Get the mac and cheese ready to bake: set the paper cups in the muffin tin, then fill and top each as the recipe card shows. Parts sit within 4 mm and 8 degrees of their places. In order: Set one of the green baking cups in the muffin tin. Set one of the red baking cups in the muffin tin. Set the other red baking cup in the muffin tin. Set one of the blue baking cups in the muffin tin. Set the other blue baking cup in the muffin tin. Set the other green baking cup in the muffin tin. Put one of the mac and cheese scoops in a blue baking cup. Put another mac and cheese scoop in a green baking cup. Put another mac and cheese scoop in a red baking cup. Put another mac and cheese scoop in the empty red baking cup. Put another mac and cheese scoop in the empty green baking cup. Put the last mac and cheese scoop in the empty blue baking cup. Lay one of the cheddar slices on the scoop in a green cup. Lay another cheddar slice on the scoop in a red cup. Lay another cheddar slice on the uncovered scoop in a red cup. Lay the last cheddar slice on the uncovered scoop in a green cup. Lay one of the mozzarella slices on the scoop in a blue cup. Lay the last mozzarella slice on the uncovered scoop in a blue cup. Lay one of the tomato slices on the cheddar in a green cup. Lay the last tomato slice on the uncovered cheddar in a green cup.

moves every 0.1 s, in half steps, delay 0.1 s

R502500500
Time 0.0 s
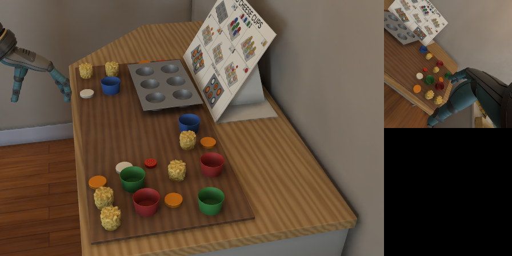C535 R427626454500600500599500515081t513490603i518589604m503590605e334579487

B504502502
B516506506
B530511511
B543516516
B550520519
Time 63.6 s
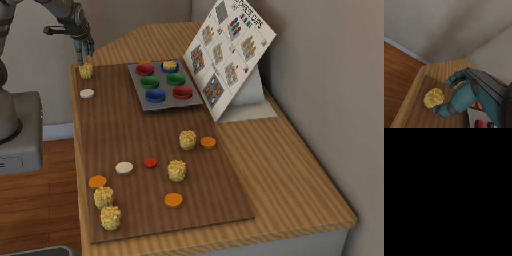C535 R419676596500600500516500599054t513506604i518573605m503573605e402585507

R502528501
R502536501
R502530501t500503500i500496500m500497500
R501520498t500509500i500491500m500492500
R501510498t500513500i500488500m500488500
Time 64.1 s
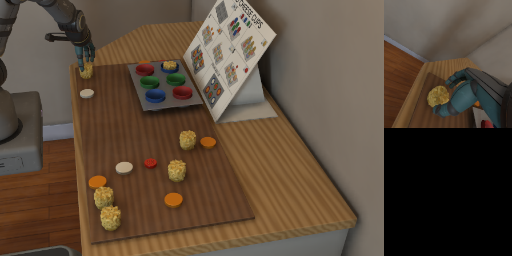C535 R419682596500600500516500599051t513508604i518571605m503571605e404586510

R501504498t500512500i500489500m500488500
Rt500502500i500499500m501500500
Rt500505499i499497499m500503500
hold
Rt500507499i500494500m500498500
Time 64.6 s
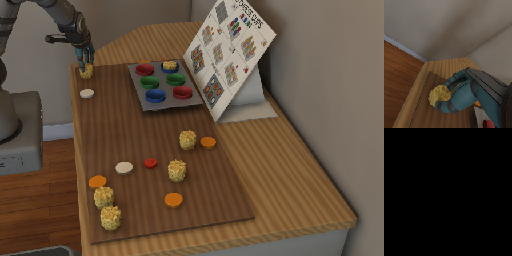C535 R419683596500600500516500599037t513515605i518564605m504565605e404586511

hold
Rt501506499i500494499
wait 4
R502502499
hold
hold
hold
R502480499
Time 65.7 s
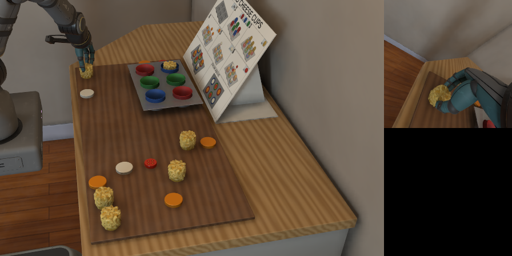C535 R419683596500600500516500599035t513515604i518563605m504563605e404586511

R509460496
R534438490501502498500
R562428485500506500500
R591438478500510500500
R610456473500510500500
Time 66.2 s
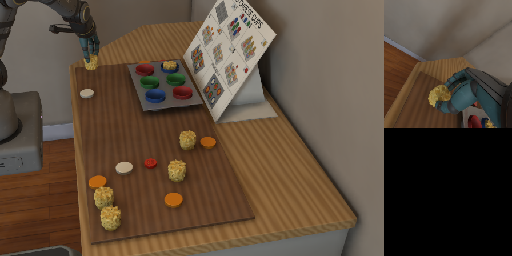C535 R426672595500600500518500598035t513515604i518563605m504563605e404586505

R620478470500512500500
R624490469500512500500
R624496471500514500500
R624498471500514500500
R624498471500514500500
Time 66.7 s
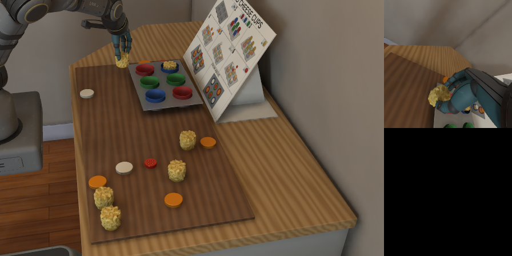C535 R452668588500600500527500596035t513515604i518563605m504563605e413592498

R624500471501514498500e547544494
R617500471501512498500
R609502473501510498500
R595502476500508500500
R582506480500506500500
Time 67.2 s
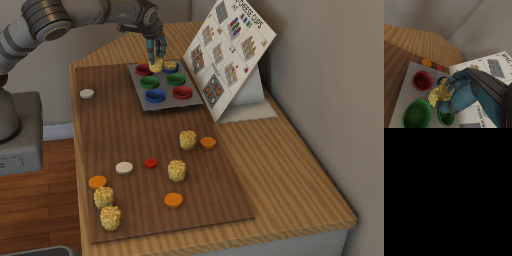C535 R476668583500600500535500594035t513515604i518563605m504563605e423602497

R567508482
R553512487501502498500
R536514491
R520514495
R509508496
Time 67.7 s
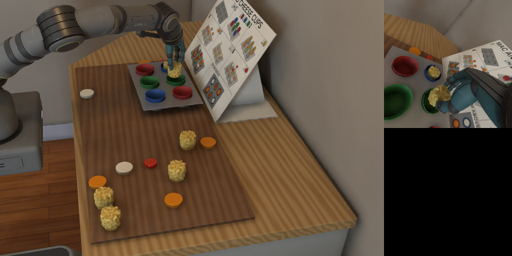C535 R491671579500600500538500592035t513515604i518563605m504563605e429609499

hold
hold
R500498500
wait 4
R498498499
hold
hold
hold
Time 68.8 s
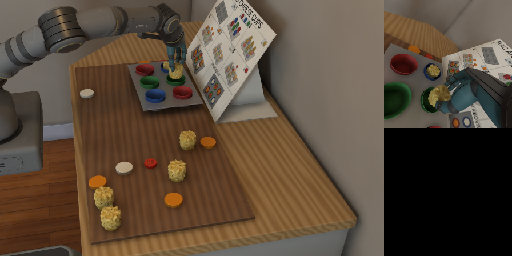C535 R491672579500600500538500592035t513515604i518563605m504563605e430610499

R500514500
R500532500
R500542500
R499538498t500505500i500496500
R501524498t500502500i500499500
